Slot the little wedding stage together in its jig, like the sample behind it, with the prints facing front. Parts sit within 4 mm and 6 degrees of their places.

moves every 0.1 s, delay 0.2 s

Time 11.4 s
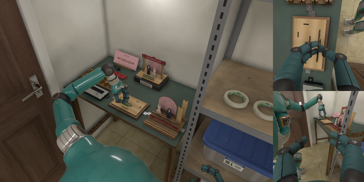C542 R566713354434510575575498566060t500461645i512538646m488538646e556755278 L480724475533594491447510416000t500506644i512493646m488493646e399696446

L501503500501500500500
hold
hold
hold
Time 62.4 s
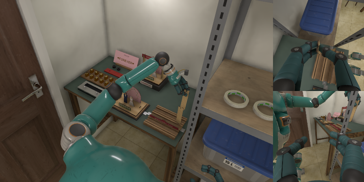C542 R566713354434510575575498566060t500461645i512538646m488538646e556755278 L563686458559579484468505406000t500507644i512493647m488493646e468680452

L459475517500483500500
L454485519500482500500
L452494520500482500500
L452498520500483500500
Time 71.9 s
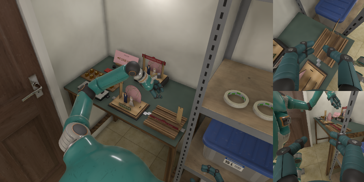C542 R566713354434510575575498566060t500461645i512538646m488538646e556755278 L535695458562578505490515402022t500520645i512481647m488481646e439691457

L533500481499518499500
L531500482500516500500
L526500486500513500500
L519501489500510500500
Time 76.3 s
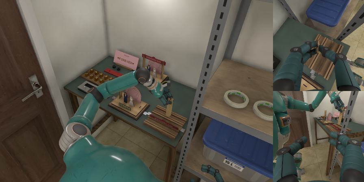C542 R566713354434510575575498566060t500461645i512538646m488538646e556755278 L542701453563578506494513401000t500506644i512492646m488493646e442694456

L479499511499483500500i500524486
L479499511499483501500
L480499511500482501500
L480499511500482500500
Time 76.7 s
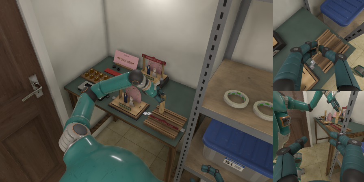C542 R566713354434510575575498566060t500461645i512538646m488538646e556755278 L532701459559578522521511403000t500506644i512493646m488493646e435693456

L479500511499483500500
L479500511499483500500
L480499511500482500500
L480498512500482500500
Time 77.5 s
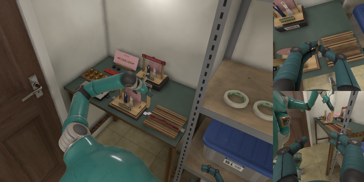C542 R566713354434510575575498566060t500461645i512538646m488538646e556755278 L514700469540578548568510428000t500506644i512493646m488493646e427690456

L484500510499485501500e493488501
L487500508499488500500e494485500
L491503505500491500500e495492500
L495503502500494500500
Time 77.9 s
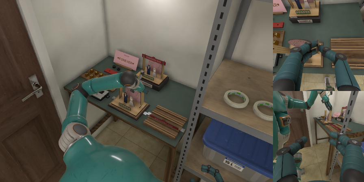C542 R566713354434510575575498566060t500461645i512538646m488538646e556755278 L506700474527579555583510445000t500506644i512493646m488493646e424686456

L498505501
L500505501500499500500
L500505500500499500500
hold
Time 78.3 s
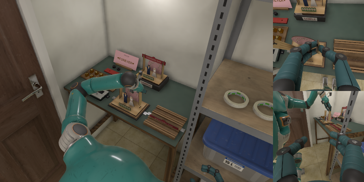C542 R566713354434510575575498566060t500461645i512538646m488538646e556755278 L504702474524579557586510450000t500506644i512493646m488493646e424686456

L501501500
hold
L500500500
hold
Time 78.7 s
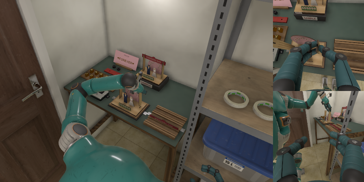C542 R566713354434510575575498566060t500461645i512538646m488538646e556755278 L505703474524579557586510450000t500506644i512493646m488493646e424686456

hold
L500501500
L500502500
L501504501501500501500
L501505501502499501500
L501504500
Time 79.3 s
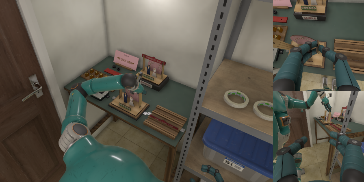C542 R566713354434510575575498566060t500461645i512538646m488538646e556755278 L505704474523579557586511450000t500506644i512493646m488493646e424687456

L501504500501500501500
L500504501
L500503500
Lt500473483i500525485
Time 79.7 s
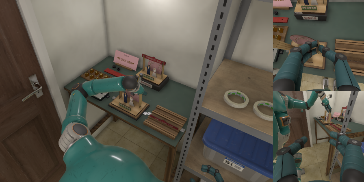C542 R566713354434510575575498566060t500461645i512538646m488538646e556755278 L505705475522578559586513451000t500506644i512493646m488493646e425688456

hold
hold
hold
hold
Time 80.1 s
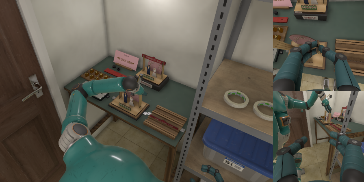C542 R566713354434510575575498566060t500461645i512538646m488538646e556755278 L505706475522578559586513451000t500506644i512493646m488493646e425688456

hold
L500501500
L500502500
L500503499
L500504499
L500505500
L500506500
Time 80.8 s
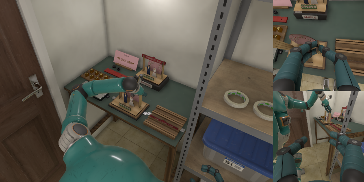C542 R566713354434510575575498566060t500461645i512538646m488538646e556755278 L505707474522578559586513451000t500506644i512493646m488493646e424689456

L500506500
L500504500
L500502500
hold
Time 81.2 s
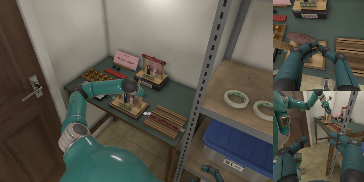C542 R566713354434510575575498566060t500461645i512538646m488538646e556755278 L505709474522578559586513451000t500506644i512493646m488493646e424690456

hold
L501501500
L501501500500500501500
L501501500501500501500
L501501499501500501500
L501501499501500502500
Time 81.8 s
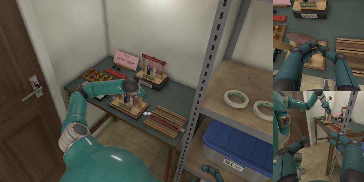C542 R566713354434510575575498566060t500461645i512538646m488538646e556755278 L505709474522577559586514451000t500506644i512493646m488493646e425690456

L502501499501500502500
L502501499
L501501499501500501500
L501501500
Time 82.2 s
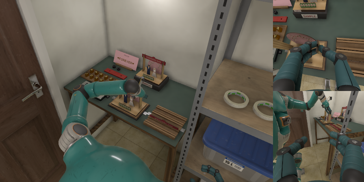C542 R566713354434510575575498566060t500461645i512538646m488538646e556755278 L506709474520577560586516451000t500506644i512493646m488493646e426690456

L501501500500500501500t500480489i500519490m500520490
Lt500493497i500507497m500507497
Lt500501500i500499500m500499500
Lt500502500i500498500m500498500
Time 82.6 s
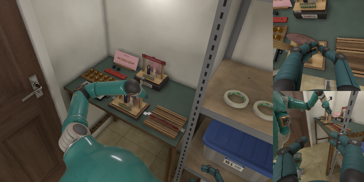C542 R566713354434510575575498566060t500461645i512538646m488538646e556755278 L506709474519577561586517451000t500508645i512493646m488493646e427690456

Lt500502500i500497500m500497500
Lt500503500i500496500m500496500
Lt500507500i500494500m500494500
hold
hold
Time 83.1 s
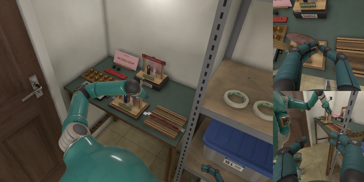C542 R566713354434510575575498566060t500461645i512538646m488538646e556755278 L506710474519577561586517451005t500511645i512489646m488489646e427690456

Lm500498500
L500498500t500505500i500495500m500495500
L500487500t500507500i500493500m500493500
L500476500500501500500
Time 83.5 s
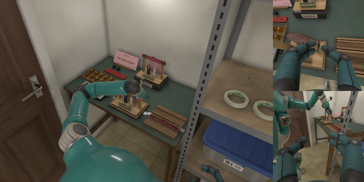C542 R566713354434510575575498566060t500461645i512538646m488538646e556755278 L506710474519577561586517451015t500516645i512484646m488484646e427690456

L499473501500506500500
L497477503499511501500e489484499
L496483505499515502500
L495488506499517502500
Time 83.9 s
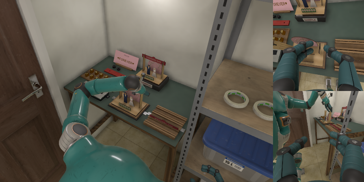C542 R566713354434510575575498566060t500461645i512538646m488538646e556755278 L506700474523577559582517446028t500523645i512478646m488478646e426684457

L494492507499518502500
L494493508499518502500
L493495509498518502500
L493496510498518502500
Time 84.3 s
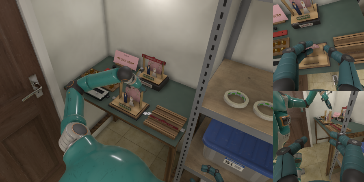C542 R566713354434510575575498566060t500461645i512538646m488538646e556754278 L504695477534579550565519426028t500523645i512478646m488478647e416681455

L493498511499518502500
L493499511499518502500
L493499511499517502500
L493500510499517502500
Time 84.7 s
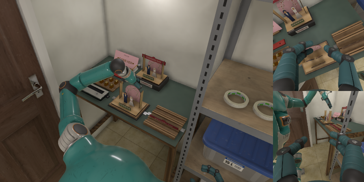C542 R566713354434510575575498566060t500461645i512538646m488538646e556754278 L501694481544582537542518411028t500523645i512478646m488478647e409681452

L493501510499518502500
L493501511499518502500
L493502511499518503500
L493503510499518503500
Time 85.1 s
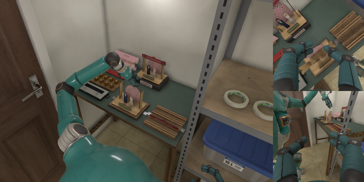C542 R566713354434510575575498566060t500461645i512538646m488538646e556754278 L498694485550584523516517403028t500523645i512478646m488478647e407682452

L494504510499518502500
L494505510499518502500
L495507508499518502500
L497509507499518502500
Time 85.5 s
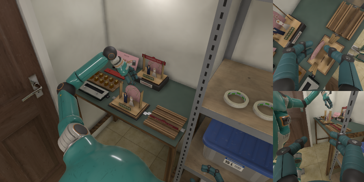C542 R566713354434510575575498566060t500461645i512538646m488538646e556754278 L495695489551586507488515402028t500523645i512478646m488478647e410683453

L498510505499517503500
L498510504499516502500
L499509502499513502500
L500507501500509502500
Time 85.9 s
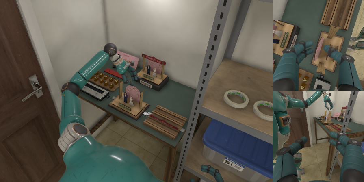C542 R566713354434510575575498566060t500461645i512538646m488538646e556754278 L494699491548587491462512408028t500523645i512478646m488478647e416684454

L500506501500506501500
L500507501500504500500
L500505500500502500500
L500503500
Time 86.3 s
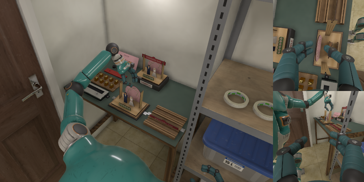C542 R566713354434510575575498566060t500461645i512538646m488538646e556754278 L493702492545588484450510414028t500523645i512478646m488478647e419685455

hold
hold
hold
hold
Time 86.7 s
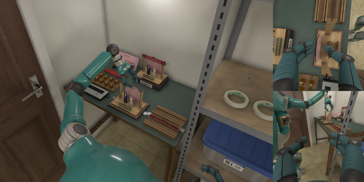C542 R566713354434510575575498566060t500461645i512538646m488538646e556754278 L493704492545588484449511415028t500523645i512478646m488478647e419685455

hold
L499506501
L498511502t500501500i500499500
L498513502t500496499i500503499m500503499
L499513501t500498500i500502500m500503500
L500513501t500495499i500503499m500504499
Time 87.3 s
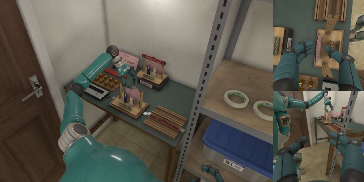C542 R566713354434510575575498566060t500461645i512538646m488538646e556754278 L493707493545588484449511415028t500523645i512478646m488478646e418687455

L500512501t500487496i500510498m500511497
L500507500t500499500i500501500m500501500
Lt500493498i500506499m500506499
L500500500t500506503i500497502m500495502
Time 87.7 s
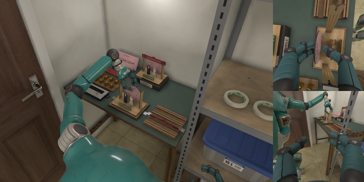C542 R566713354434510575575498566060t500461645i512538646m488538646e556754278 L493712493545588484449510415012t500514643i512484645m488486645e417689454

Lt500501502i500500501m500501501
Lt500500502i500502501m500502501
Lt500497501
Lt500496500i500504500m500504500
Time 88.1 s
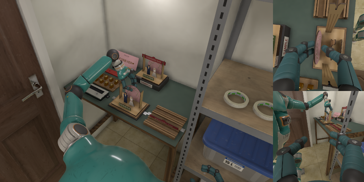C542 R566713354434510575575498566060t500461645i512538646m488538646e556754278 L493712493545588484449511415015t500516645i512484646m488485646e417689454

Lt500495500i500504500m500504500
Lt500495500i500504500m500504500
Lt500496500i500504500m500504500
Lt500495500i500504500m500504500
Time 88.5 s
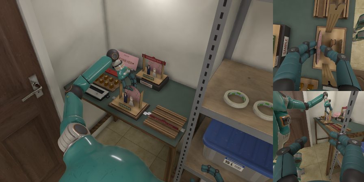C542 R566713354434510575575498566060t500461645i512538646m488538646e556754278 L493712493545588484449511415004t500511645i512489646m488490646e417689454

Li500504500m500504500
Lt500501500i500504500m500499500
Lt500489494i500508496m500509496
Lt500477486i500516491m500518491
Lt500468479i500523487m500525487
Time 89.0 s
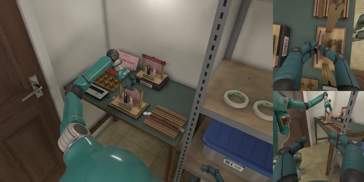C542 R566713354434510575575498566060t500461645i512538646m488538646e556754278 L493712493545588484449511415000t500509646i512492647m488492646e417689454

Lt500470480
hold
Lm500524487
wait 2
Lt500476485i500519490m500520489
Lt500481489i500514493m500515492
Lt500487494i500509496m500511495
Lt500492497i500505498m500506497
Lt500495498i500504498m500505498
Lt500496499i500503499m500504499
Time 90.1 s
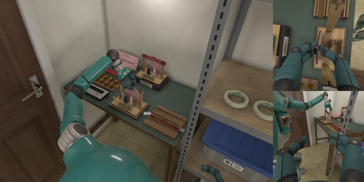C542 R566713354434510575575498566060t500461645i512538646m488538646e556754278 L493712493545588484449511415000t500507645i512492646m488492646e417689454

Lt500498499i500502499m500503499
Li500502499m500502499
L500500499t500498499i500501499e497497500
Lt500498499
L500500499501500500500t500499500i500501500
Lm500502500
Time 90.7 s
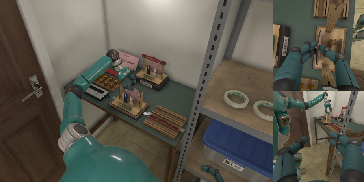C542 R566713354434510575575498566060t500461645i512538646m488538646e556755278 L493712493545588484449511415000t500508645i512491646m488491647e416688454

L499500500t500499500i500501500m500501500
Lt500499500
Lt500500499i500499500m500499500
Lt500501500i500498500m500498500
hold
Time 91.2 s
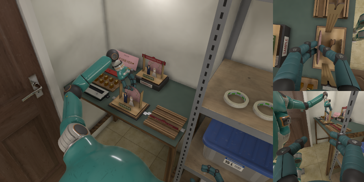C542 R566713354434510575575498566060t500461645i512538646m488538646e556755278 L492712492545588485449511415003t500509646i512489647m488490647e416688454

Lt500501500
Lt500502500i500501500
hold
Li500501500
hold
Lt500504500i500496500m500497500
Lt500506500i500494500m500495500
Li500495500
hold
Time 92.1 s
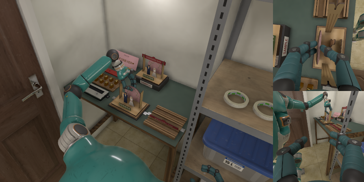C542 R566713354434510575575498566060t500461645i512538646m488538646e556755278 L492712492545588485449511415010t500514646i512487646m488487647e416688454

hold
hold
hold
hold
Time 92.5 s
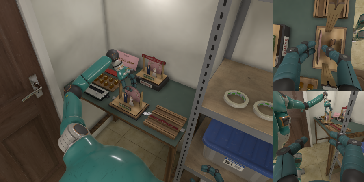C542 R566713354434510575575498566060t500461645i512538646m488538646e556755278 L492712492545588485449511415016t500517646i512484647m488484647e416688454

hold
hold
hold
hold
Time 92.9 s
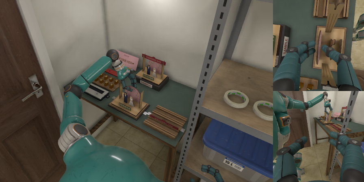C542 R566713354434510575575498566060t500461645i512538646m488538646e556755278 L492712492545588485449511415016t500517646i512484647m488484647e416688454

hold
L500492500t500503500i500497500m500497500
L500484500i500496500m500496500
L500482500t500504500i500495500m500495500
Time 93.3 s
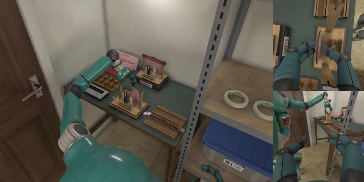C542 R566713354434510575575498566060t500461645i512538646m488538646e556755278 L492711492545588485449511415017t500518646i512484647m488484647e416688454

L500486500
L500491500t500503500i500497500
L500494500
L500497500i500499500
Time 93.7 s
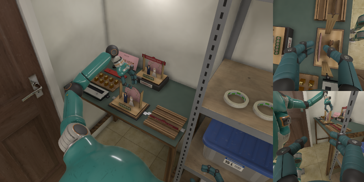C542 R566713354434510575575498566060t500461645i512538646m488538646e556755278 L492705492545588485449511415025t500522646i512479647m488479647e417685455

L500498500
hold
hold
hold
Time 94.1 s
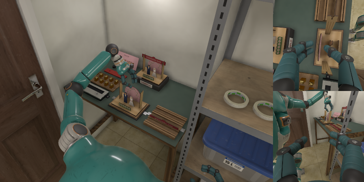C542 R566713354434510575575498566060t500461645i512538646m488538646e556755278 L492703492545588485449511415027t500523646i512478647m488479647e418684455

L502488498t500498499i500501500m500502499
L505477495501500501500
L515476484501500502500
L525482472501500503500
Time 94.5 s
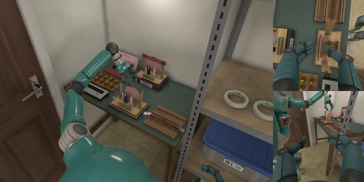C542 R566713355434510575575498566060t500461645i512538646m488538646e556755278 L493698492545588485449511415025t500522645i512479647m488480646e419682455

L532490466502500503500
L534497464502500502500
L535500463501500502500
L536500463501500502500
